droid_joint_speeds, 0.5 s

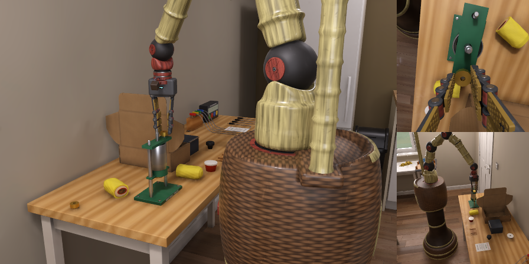R joints 38 18 26 101 0 35 51, 447 -328 1095, 0 0 -100, 100 0 0, 27. Torso joints 416. Base. Camera 82 918 1432, 18 -95 -26, -98 -19 -1

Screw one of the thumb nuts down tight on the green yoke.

[-0.01, 0.00, 0.02, -0.01, -0.02, 0.00, 2.28, 0.84, 0.000, 0.000, 0.000, 0.000]
